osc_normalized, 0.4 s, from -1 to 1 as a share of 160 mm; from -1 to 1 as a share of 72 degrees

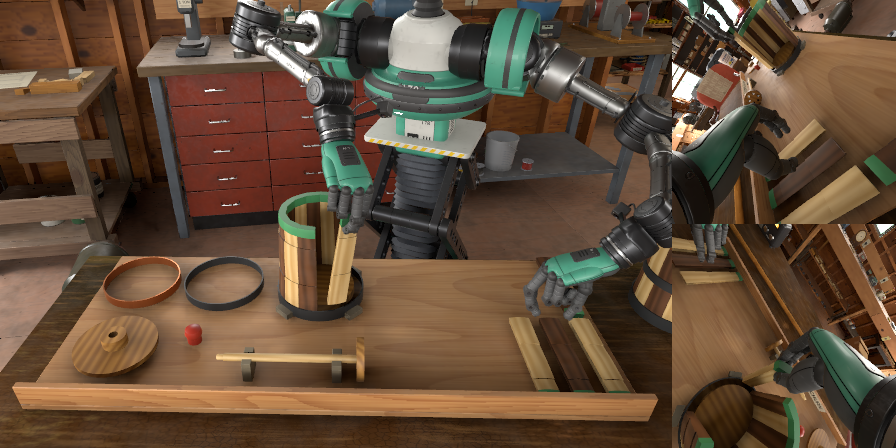R 568 50 990, 6 -11 -99, 64 77 -5, 10, tips 15 35 125, 20 60 127, 4 59 127, -10 40 67, -21 39 59. L 478 399 853, 15 -6 -99, -27 96 -10, 40, tips 15 -19 125, 24 -74 126, 6 -75 125, -10 -40 66, -21 -39 59. Base. Camera 1251 368 1440, -76 -38 -52, -45 90 -1

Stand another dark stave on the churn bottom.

[0.030, 0.020, -0.014, -0.024, -0.007, -0.048, 1.00, 0.000, 0.000, 0.000, 0.000, 0.000, 0.000, 0.000, 0.000, 0.000, 0.000, 0.000, 0.000, 0.000, 0.000, 0.000, 0.073, 0.155, -0.197, 0.023, 0.092, 0.086, 0.16, 0.000, 0.000, 0.000, 0.000, 0.000, 0.000, 0.000, 0.000, 0.000, 0.000, 0.000, 0.000, 0.000, 0.000, 0.000, 0.000, 0.000, 0.000]
